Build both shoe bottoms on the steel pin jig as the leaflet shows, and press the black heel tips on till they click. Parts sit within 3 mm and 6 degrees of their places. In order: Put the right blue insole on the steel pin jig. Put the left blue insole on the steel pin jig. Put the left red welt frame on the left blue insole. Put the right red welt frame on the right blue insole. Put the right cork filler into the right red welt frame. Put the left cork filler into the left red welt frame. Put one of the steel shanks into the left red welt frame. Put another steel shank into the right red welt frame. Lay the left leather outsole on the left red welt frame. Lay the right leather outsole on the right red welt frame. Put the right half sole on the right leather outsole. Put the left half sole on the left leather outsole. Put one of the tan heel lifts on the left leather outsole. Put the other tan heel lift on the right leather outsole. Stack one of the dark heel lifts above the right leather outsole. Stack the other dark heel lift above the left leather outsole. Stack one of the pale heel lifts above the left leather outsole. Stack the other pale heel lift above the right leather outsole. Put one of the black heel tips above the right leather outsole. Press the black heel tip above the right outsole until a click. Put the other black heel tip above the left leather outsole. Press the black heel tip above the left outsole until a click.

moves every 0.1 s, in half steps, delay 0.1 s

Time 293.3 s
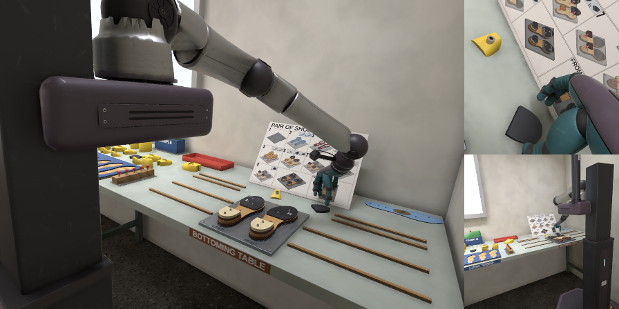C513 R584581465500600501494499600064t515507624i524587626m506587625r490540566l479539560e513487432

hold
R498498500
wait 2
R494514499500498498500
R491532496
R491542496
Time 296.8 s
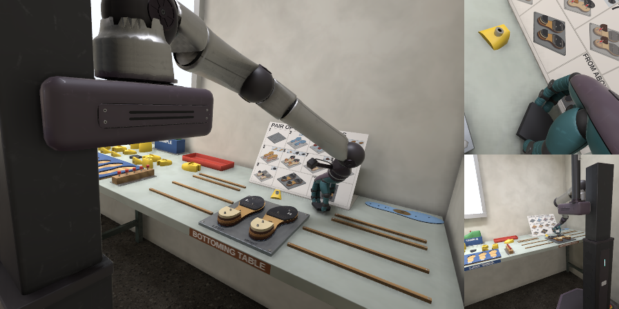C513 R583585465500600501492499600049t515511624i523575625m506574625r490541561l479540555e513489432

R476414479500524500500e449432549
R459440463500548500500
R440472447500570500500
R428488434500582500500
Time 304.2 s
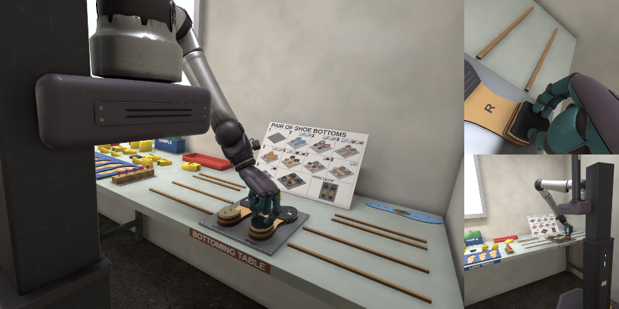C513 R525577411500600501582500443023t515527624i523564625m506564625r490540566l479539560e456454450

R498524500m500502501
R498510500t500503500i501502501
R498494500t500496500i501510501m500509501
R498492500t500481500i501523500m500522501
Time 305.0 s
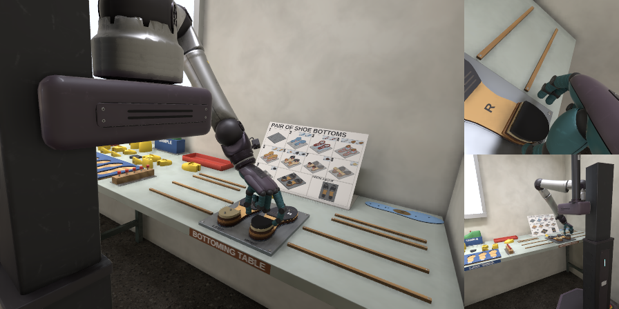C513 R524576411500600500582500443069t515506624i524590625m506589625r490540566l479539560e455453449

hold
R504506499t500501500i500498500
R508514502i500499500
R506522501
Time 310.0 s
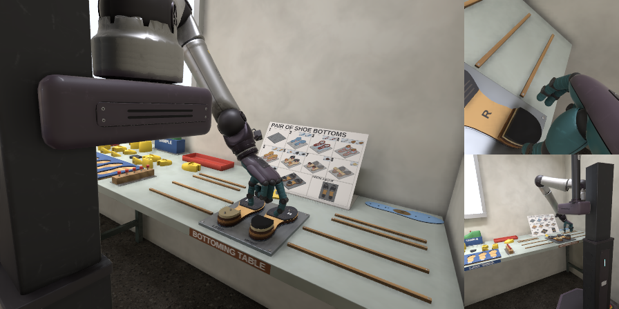C513 R525569411500600500582500443065t515507625i524586626m506587626r490540566l479539560e455447448

B505515500
B507524500
B510532500
B512540500
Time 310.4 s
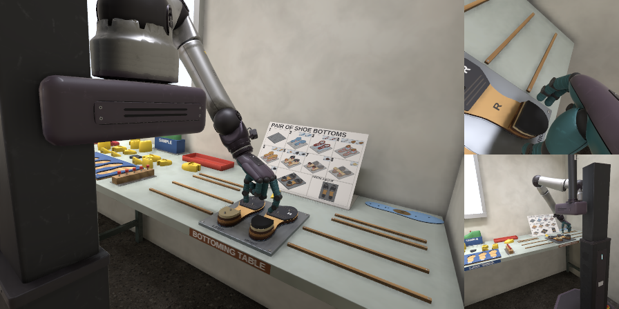C513 R520569419500600500582500443065t515507625i524586626m506587626r490540566l479539560e449447456

B514546500
R498498500 B516552500
B518556501
B519561501
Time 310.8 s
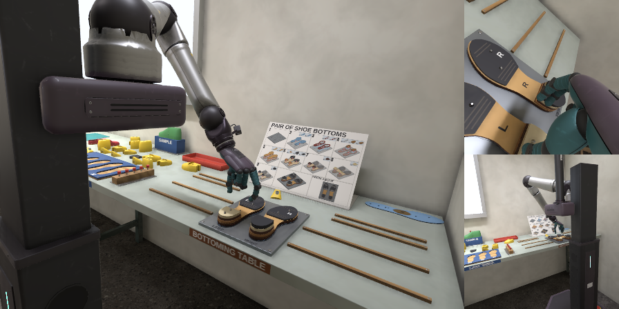C513 R507569438500600500582500443065t515507625i524586626m506587626r490540566l479539560e436446474

B519564500
B520567500
B521569500
B522569500
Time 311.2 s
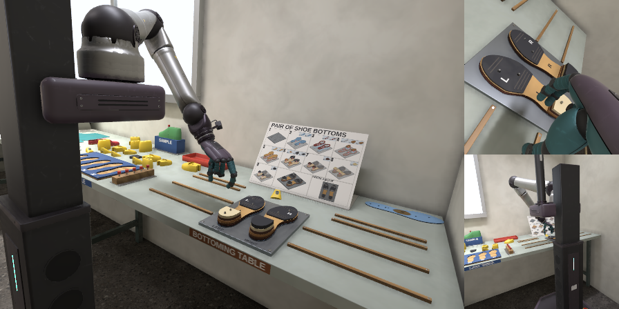C513 R490569462500600500582500443065t515507625i524586626m506587626r490540566l479539560e419446498

B521568500
B520567501
B520564501
B519561500
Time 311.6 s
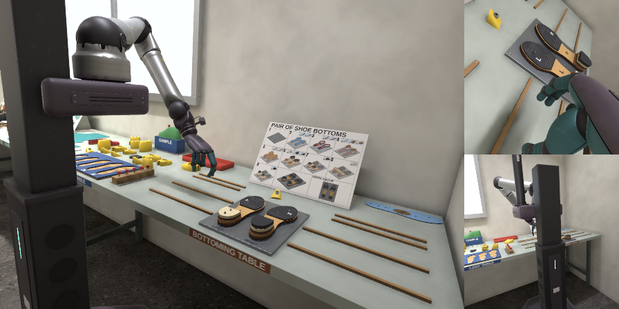C513 R472569487500600500582500443065t515507625i524586626m506587626r490540566l479539560e402446523

B517556500
B515551500
B514545500
B512539500
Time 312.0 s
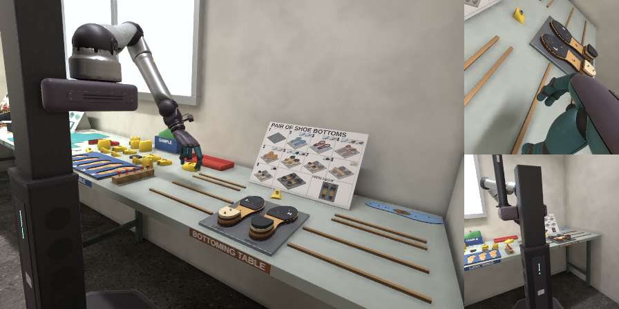C513 R459569505500600500582500443065t515507625i524586626m506587626r490540566l479539560e388446542

B510531500
B507523500
B505515500
B502507500
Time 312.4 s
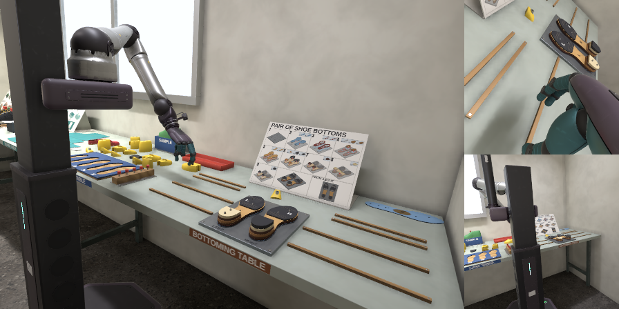C513 R452569515500600500582500443065t515507625i524586626m506587626r490540566l479539560e382446551

hold
hold
R480500518
R458500544
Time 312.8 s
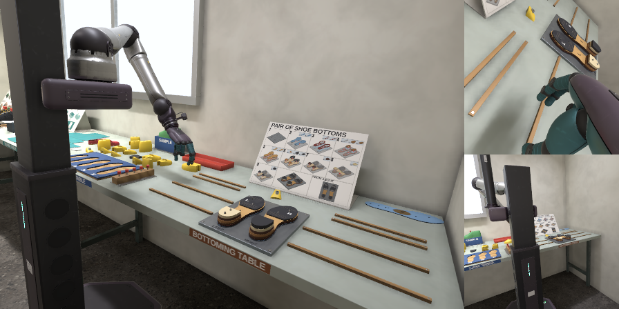C513 R452569515500600500582500443065t515507625i524586626m506587626r490540566l479539560e381446551

R432500572500502500500
R417498585
R409498593500504500500
R406500597
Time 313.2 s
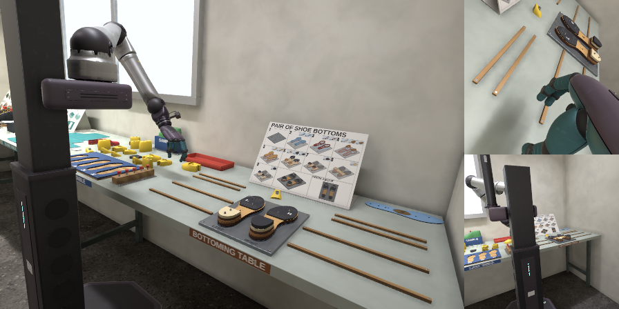C513 R439569529500600500582500442065t515507625i524586626m506587626r490540566l479539560e364445548

R408500597500502500500
R408500597500502500500e436502474
R408500597
R406498599500502500500
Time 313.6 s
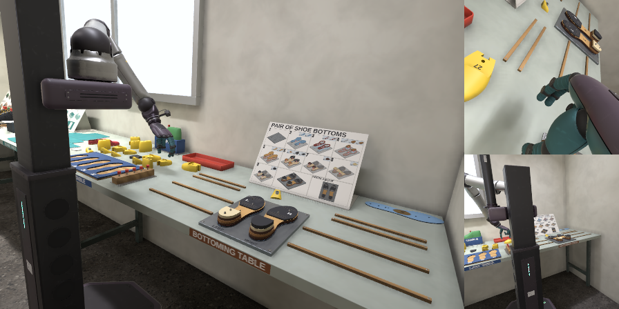C513 R422569547501600500581499441065t515507625i524586626m506587626r490540566l479539560e351445543

R406500599
R406498597500502500500
R408500597500504502500
R408498597
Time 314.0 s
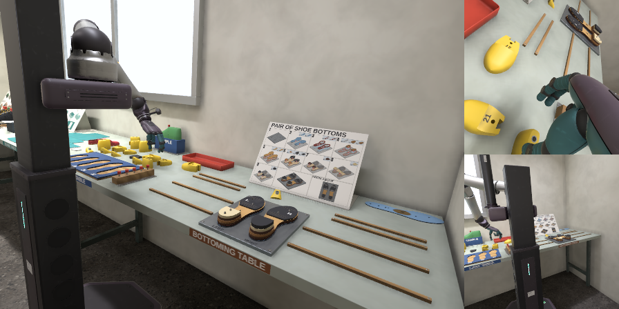C513 R406569564501600499580499440065t515507625i524586626m506587626r490540566l479539560e344448540

R406500597
R406498599502502500500
R406500597
R408500597502502500500
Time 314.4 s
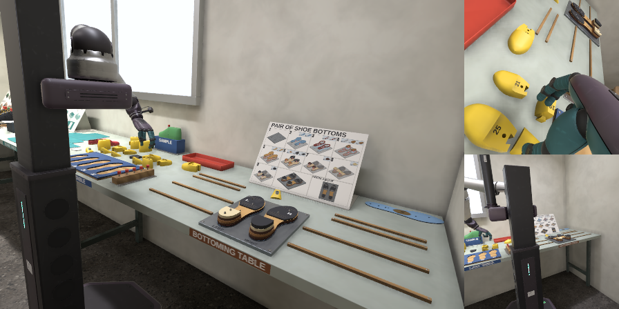C513 R390569582501600499579499438065t515507625i524586626m506587626r490540566l479539560e342454540

R411512594500502500500
R418528587
R441554559
R467572532
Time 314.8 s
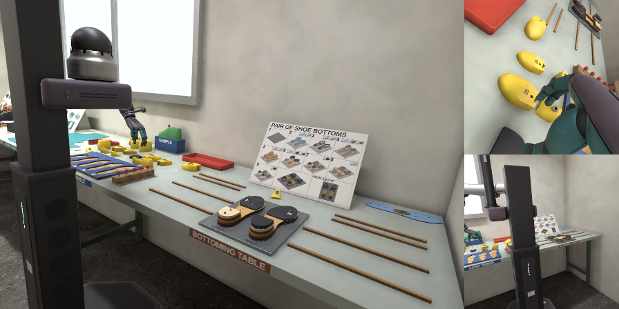C513 R375574597501600499578498438065t515507625i524586626m506587626r490540566l479539560e344467544

R490560508
hold
R500508498
hold
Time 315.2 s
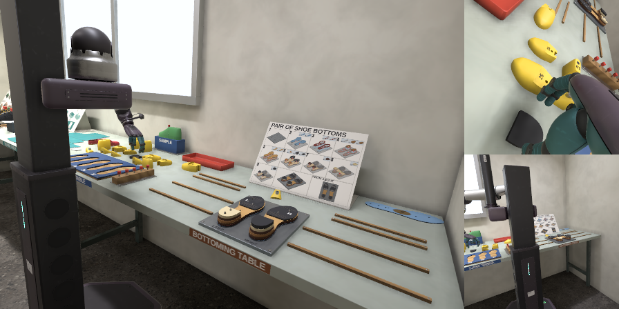C513 R374581598501600499578499438065t515507625i524586626m506587626r490540566l479539560e346475545

R500500498
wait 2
R496516499
R491532502
R493540503
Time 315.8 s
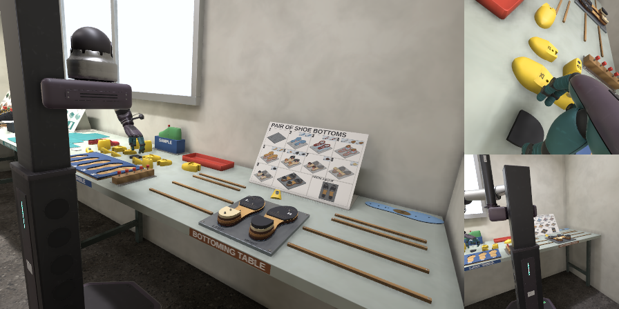C513 R374583599501600499578499438065t515507625i524586626m506587626r490540566l479539560e347478545

R496536501
R498528498
R501520496
R501510496
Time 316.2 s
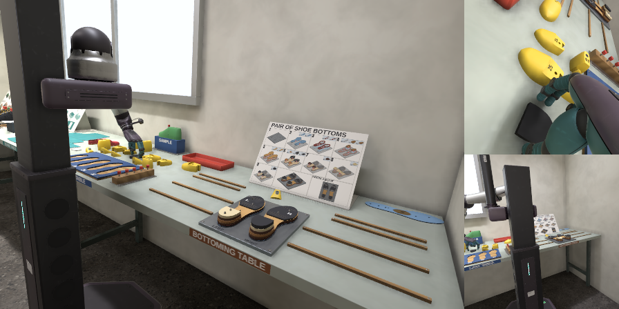C513 R373589599501600499578499438065t515507625i524586626m506587626r490540566l479539560e349484545

R500504498
Rt501502500m500498500
Rt501503500r500501498l500501498
Rr500500497l501500497
Rt501503500i500499500m500497500l501500497
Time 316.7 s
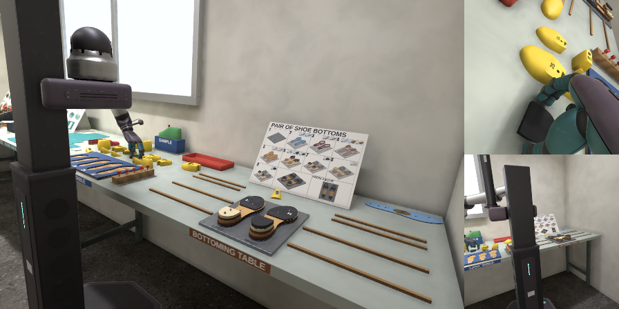C513 R373590599501600499578499438064t515508625i524586626m506587626r490540565l478539559e349484545

Rr500500497l500500498
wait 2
R501500496t501504500i500499500m500497500r500501499l500501499
R501496496t501502500i500500499m500499500r500501500l501500500
R501494496t500499500i500503500m500502500r500500502l501500502
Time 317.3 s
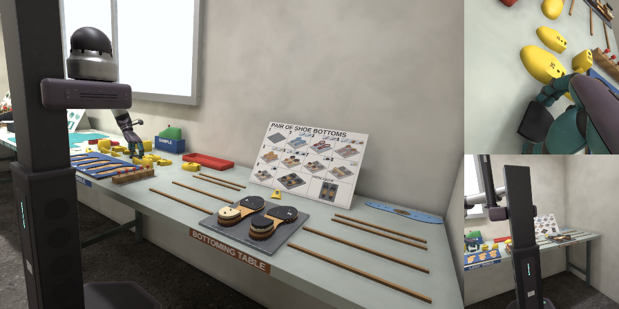C513 R373590599501600499578499438061t515508624i524585626m506584625r490541561l478540555e349484545

R503486496t500496500i500504500m500505500r500499505l500500502
R501464496t500495500i500504500m500505500l500500502
R501442496r500500502l500500502
R500448498r500500501
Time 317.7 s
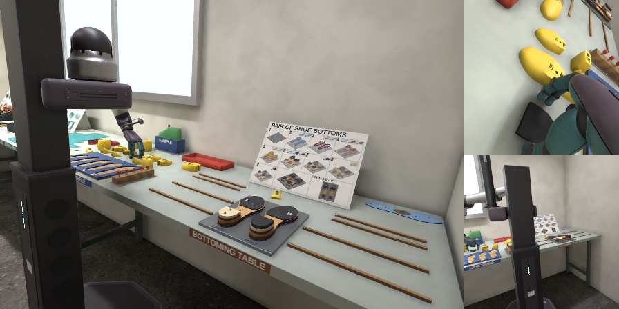C513 R373587599501600499578499438069t515505625i524589626m506589626r490540566l479540558e348479545

R500468498
Rl500499501
hold
hold
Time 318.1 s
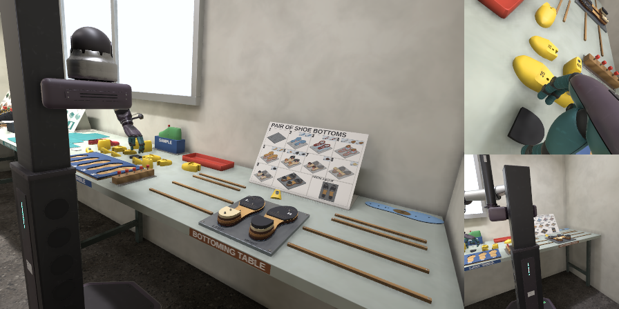C513 R373581599501600499578499438070t515504625i524589625m506589625r490540566l479539560e347476545

hold
hold
R499498496
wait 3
R500518498
R500536498t500504500i500498500m500498500r500501499l501501499
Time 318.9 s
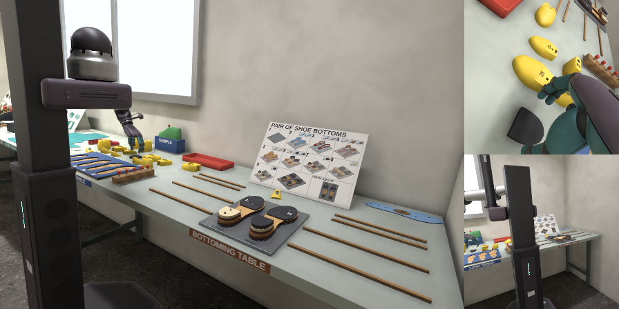C513 R373581599501600499578499438070t515504625i524589625m506589625r490540566l478539560e347476545

R500544498t500503500i500497500m500497500r499500500l501500500
R500536498502500502500t500504500r500500499l500500499
R498524498t500499500i500499500m500499500r500500501l500500501
R501518496t499500500i500499500
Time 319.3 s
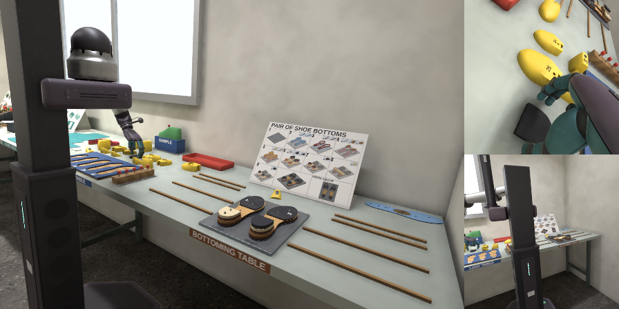C513 R373588599500600499578499438065t515507625i524587625m506587626r490540566l479539559e349482545

Rt500499500
hold
R500502498r500500499
Rt500504500i500495500m500495500
hold
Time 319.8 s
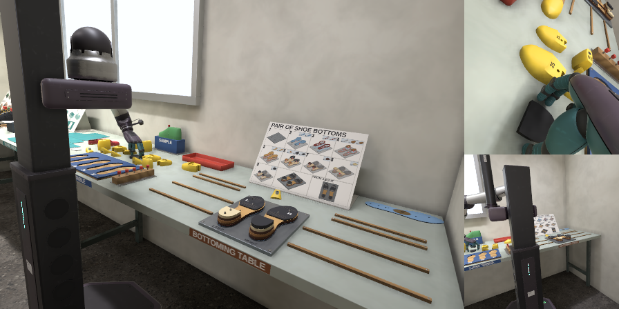C513 R372590599500600500578500438065t515507625i524586625m506587625r490540566l479539560e349483545

Ri500495500
Rt500504500i500495500m500495500
Rt500505500i500495500m500495500
Ri500495500
